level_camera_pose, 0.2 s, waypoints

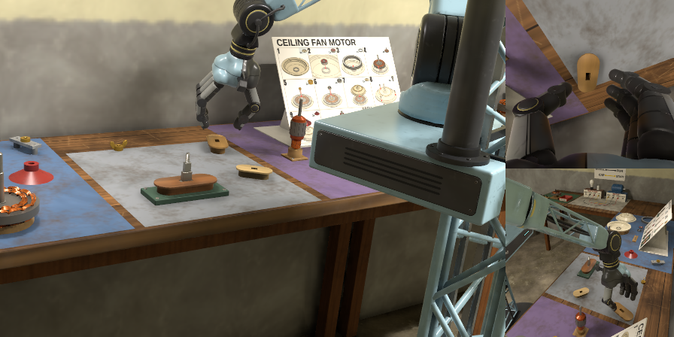R -32 456 1717, -19 96 22, -97 -15 -16, 62, tips 0 -44 176, 30 41 178, 0 41 178, -30 41 178. Camera 540, 3 32 95, 100 -10 0
R492614679481596522403485484062t500500500i500500500m500500500r500500500

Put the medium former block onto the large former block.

R492614679481595523403484483080t500491500i500509500m500510500r500510500
